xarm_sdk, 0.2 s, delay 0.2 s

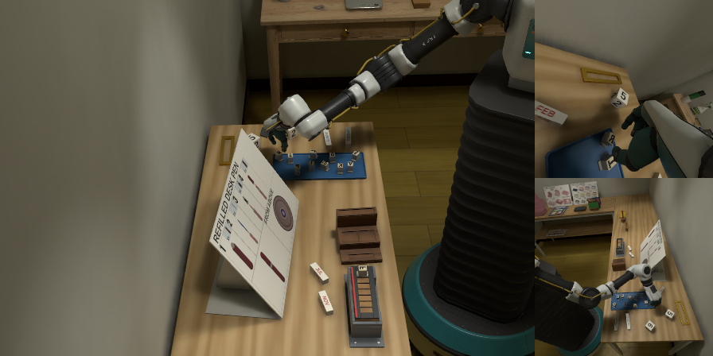R 312 -656 62, -17 6 -98, -33 -94 0, 20, tips 15 23 124, 15 72 125, 7 44 74, -10 40 66, -21 39 59. Base. Camera 1589 176 1237, -62 -43 -65, -53 85 -5
arm.set_servo_cartesian([312.4, -656.2, 61.8, -179.9, 10.1, -19.2])
arm.set_gripper_position(178)
arm.move_thumb(15.1, 22.6, 124.1)
arm.move_index(14.8, 71.7, 125.1)
arm.move_middle(6.7, 43.6, 74.1)
arm.move_ring(-10.2, 39.9, 66.0)
arm.move_little(-21.1, 39.4, 59.5)
base.move(0.0, 0.0, 0.0)

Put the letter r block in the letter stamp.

arm.set_servo_cartesian([314.1, -656.0, 52.1, -180.0, 10.1, -19.1])
arm.set_gripper_position(179)
arm.move_thumb(15.2, 22.4, 124.1)
arm.move_index(14.7, 71.5, 125.0)
arm.move_middle(6.6, 43.6, 73.6)
arm.move_ring(-10.2, 39.9, 66.1)
arm.move_little(-21.4, 39.4, 58.7)
